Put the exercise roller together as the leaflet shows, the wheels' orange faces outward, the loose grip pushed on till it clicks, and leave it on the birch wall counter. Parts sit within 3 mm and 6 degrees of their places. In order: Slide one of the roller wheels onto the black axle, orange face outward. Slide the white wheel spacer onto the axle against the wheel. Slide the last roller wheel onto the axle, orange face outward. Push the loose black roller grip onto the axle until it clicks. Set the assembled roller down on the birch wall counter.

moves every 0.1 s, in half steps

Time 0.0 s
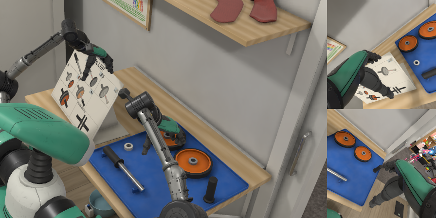C535 R518707499500600500578500563096t515488623i521606624m504606625r487607622l472604602e531689410 L459707594500600500423500437096t515512623i521394624m504394625r487393622l472396602e375712569

hold
R499494498e504504507 L499492498
R496480498e511506517 L496478498e508494505
R496462498502500499500e512500523 L495460496502500499500e513484506
R496448498e510490527 L496448498e518476505
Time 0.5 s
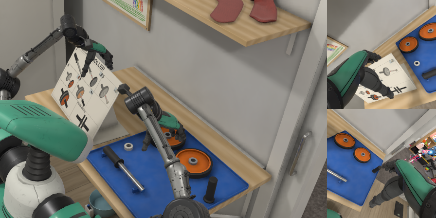C535 R518703499500600501578500563096t515488623i521606624m504606625r487607622l472604602e533690413 L458702594500600500422500437096t515512623i521394624m504394625r487393622l472396602e376711570

R496440498e506484527 L496438498e521466503
R499450498e502480518 L500450500e516466502
R500458500e500478514 L503458501e512466500
R503458501e499476513 L501458502e511466498
R501456502e497474514 L501456502e511464498
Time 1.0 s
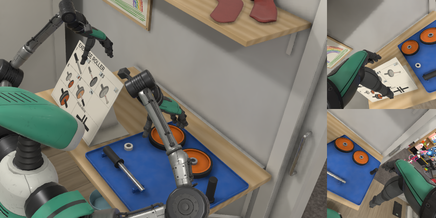C535 R517689498500600501578499563096t515488623i521606624m504606625r487607622l472604602e533685417 L458688594501600500422501437096t515512623i521394624m504394625r487393622l472396602e380702570

R501460502e499478513 L500460500e511468498
R501462502e498480516 L501460502e513470499
R503466501498500501500e499486517 L503466501e516474499
R501480502e502496518 L504480502e513484499
R502494503e504508517 Le511498502
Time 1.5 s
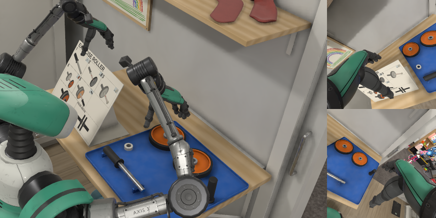C535 R518681499500600500578500563096t515488623i521606624m504606625r487607622l472604602e533681421 L459680594501600500422501437096t515512623i521394624m504394625r487393622l472396602e384695570

Re503510508 L501500502
L500504500498500501500
hold
hold
hold
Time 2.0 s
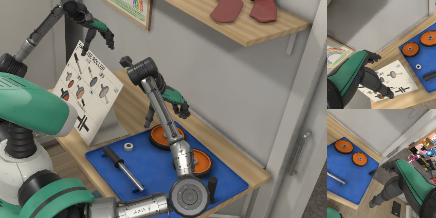C535 R518682499500600500578500563096t515488623i521606624m504606625r487607622l472604602e533682422 L459681595500600499422500437096t515512623i521394624m504394625r487393622l472396602e384696570

B504498507
B513494521
B523490536
B529487546
B530487548
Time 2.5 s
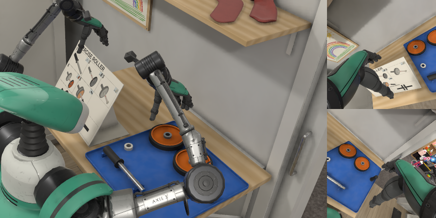C535 R521681509500600500572500569096t515488623i521606624m504606625r487607622l472604602e543682434 L454680599501600500428500431096t515512623i521394624m504394625r487393622l472396602e382695568

B526488542
B517492529
R489494494
hold
hold
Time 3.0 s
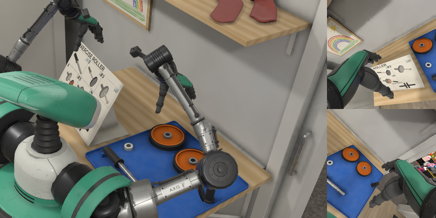C535 R523681519500600500566500575096t515488623i521606624m504606625r487607622l472604602e552682447 L449681603500600500434500425096t515512623i521394624m504394625r487393622l472396602e380695566

hold
hold
hold
hold
hold
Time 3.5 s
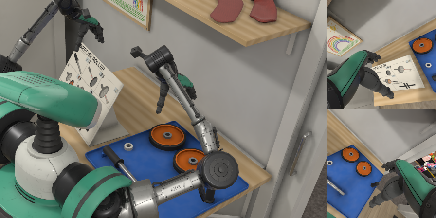C535 R524682520500600500566500575096t515488623i521606624m504606625r487607622l472604602e552682447 L449681604500600500434500425096t515512623i521394624m504394625r487393622l472396602e380695566

R497498497 L497498497
E488499
E464497
E438494
E426493
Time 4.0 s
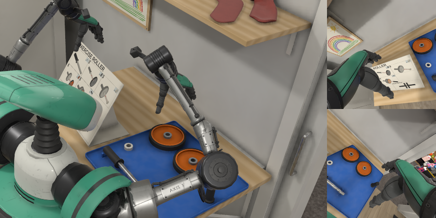C535 R524682519500600500566500575096t515488623i521606624m504606625r487607622l472604602e552682447 L449681604500600500434500425096t515512623i521394624m504394625r487393622l472396602e380695566

E438494
hold
hold
hold
hold
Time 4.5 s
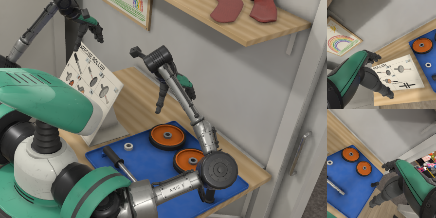C535 R524682519500600500566500575096t515488623i521606624m504606625r487607622l472604602e552682447 L449681603500600500434500425096t515512623i521394624m504394625r487393622l472396602e380695566

hold
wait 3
Ri501500500r500489501l500498501
Ri502500500m501500500r500458494l502476507
Rm502500500r502436467l506446496
Ri502500500m502500500r503448447l507438468
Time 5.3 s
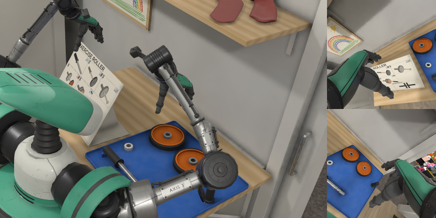C535 R524682519500600500566500575096t515488623i523605624m505606625r488551604l476564606e552682447 L449681603500600500434500425096t515512623i521394624m504394625r487393622l472396602e380695566

Rr502475456l504461454
Rl502488462
hold
Ri500498501r500501495l501500494 Lm500501500r500501500
R501502499503500503500t500506501i500491501m500494500l500500498 L503496500500498500500t500494501i500506501m500506500r500506500l500504502
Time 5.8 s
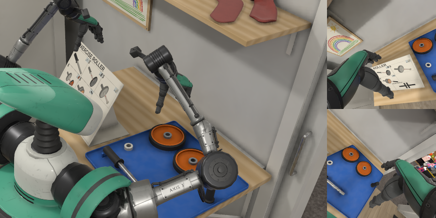C535 R524682519500600500566500575096t515488623i524605624m506606625r490539570l479539561e552682447 L449681603500600500434500425096t515512623i521394624m504394625r487393622l472396602e380695566

R504506499505500506500t500511501i500486501m500488500e507506483 L507492499500494500500t500489501i500511501m500512500r500512500l500509504
R508514501509502510500t500512501i500488500m500488500e512514471 L523494499500490500500t500489501i500512501m500512500r500512500e511484501
R514520501515502516500t500513500i500490499m500488500 L540500497500486500500t500488500i500512500m500512500r500512500l500504502e522482504
R516526500519502521500t500513500i500489500m500488500 L558516496500482500500t500488500i500511500m500512500r500512500l501505503e529492506
R518528500520502522500t500513500i500490500m500488500 L575534497500480500500t500488500i500511500m500512500r500512500l501510503
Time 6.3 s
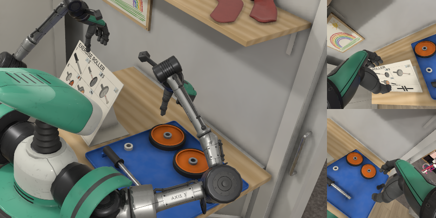C535 R526686520487599512567500574063t515507624i524584625m506587625r490540567l478539560e555687440 L458682603500600499443500418065t515494624i521414626m504413625r488413622l472406607e385693567

R517528501519502521500t500506500i500494500m500494500 L585554499500482500500t500495500i500501500m500501500r500506500l500510503
R514524501517502519500t500504500i500497500m500495500 L587566498500484500500t501483499i500507500m500504500r500505500l500510501
R511520501515500516500t500503500i500498500m500498500r500500499 L584574498500486500500t500497500i500504500m500504500l500505500
R510518499513500515500t501514499i499493500m500493499r500500497l501500498 L581576498501486499500t500498500i500504500m500505500l500503500
R510518499512502513500t500501500i500499500m500499500r500500499l501500500 L579578499501486499500t500495499i500504499m500503499
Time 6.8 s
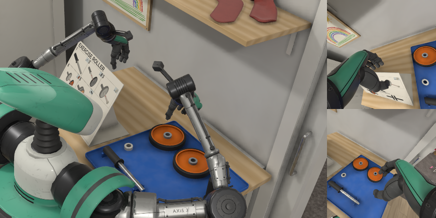C535 R529692521473593525567500574044t516519624i523576625m506578625r490540565l479539559e558696430 L480699603500600500455500411049t515484624i521420626m504420625r488420622l472418609e397698569

R510516499512502513500i500501500m500499500r500500501 L579580499500488500500t500502500i500501500m500501500
R508516501512502513500l500500501 L578580498500490500500
R508516501512500513500 L577582499500490500500i500498500
R508516501511500512500 L575584497501488499500i500499500e551526495
R510516499511502512500 L574584496501488499500e552524492
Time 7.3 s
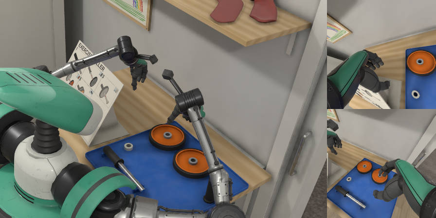C535 R531696521463587534568501573050t515514624i524579625m506579625r490540566l479539560e558702422 L499720602500600499464499407050t515486624i521421625m504421625r488420622l472418609e410704569

R508516501511502512500 L572586497501490499500e554524489
R508516501511502512500 L571586499500490500500e556526485
R508518501511500512500 L568590498500488500500e559528482
R508518501512500513500 L568590498501488499500e561528478
R510518499513502515500 L565590498501488499500
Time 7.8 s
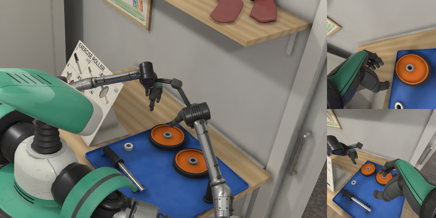C535 R532700522454578542569501573050t515514624i524579625m506579625r490540566l479539560e557707414 L517743602500600500473499404050t515486624i521421625m504421625r488420622l472418609e425711565

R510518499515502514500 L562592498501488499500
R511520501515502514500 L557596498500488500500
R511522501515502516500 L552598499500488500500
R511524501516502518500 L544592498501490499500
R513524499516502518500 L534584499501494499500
